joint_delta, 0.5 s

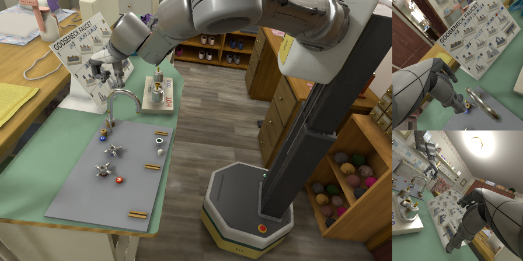R joints 59 66 -87 87 22 31 51, 698 -209 1031, 27 55 -79, 35 70 62, 104, tips 9 -10 133, 25 112 135, 6 113 135, -11 113 131. L joints 91 77 -117 114 43 -31 78, 664 322 1042, 0 -1 -100, -98 18 -1, 20, tips 16 -25 122, 17 -76 123, 7 -47 80, -11 -43 71. Torso joints 814. Base. Camera 266 935 1479, 11 -75 -66, -96 -25 12

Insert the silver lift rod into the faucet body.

R500501500501500499500500t500500500i500500500m500500500r500500500 L417498523447441538513499t500500500i500500500m500500500r500500500 B500500500
